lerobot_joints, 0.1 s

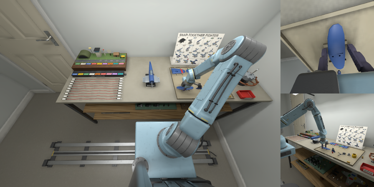R joints 39 49 16 111 -39 29 -95, 485 -213 25, -1 0 -100, 100 0 -1, 48. Torso joints 549. Base. Camera 9 184 722, 53 0 -85, -1 -100 0
{"j1.pos": 38.7, "j2.pos": 49.0, "j3.pos": 16.5, "j4.pos": 111.5, "j5.pos": -39.2, "j6.pos": 28.6, "j7.pos": -95.2, "grip.pos": 67, "t1.pos": 549.3, "forward.pos": 0.0, "left.pos": 0.0, "turn_left.pos": 0.0}

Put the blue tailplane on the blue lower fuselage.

{"j1.pos": 38.5, "j2.pos": 49.2, "j3.pos": 16.2, "j4.pos": 111.5, "j5.pos": -39.3, "j6.pos": 28.1, "j7.pos": -94.9, "grip.pos": 67, "t1.pos": 549.3, "forward.pos": 0.0, "left.pos": 0.0, "turn_left.pos": 0.0}
